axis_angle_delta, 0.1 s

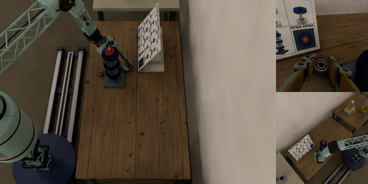R 592 -657 37, -39 -70 -60, -87 49 0, 38. Base. Camera -522 -760 1712, 47 1 -88, 1 -100 -1

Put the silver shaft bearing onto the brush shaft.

position: 1.7 0.3 3.3; rotation: 0.01 0.00 1.00 3.6; gripper: 2.9
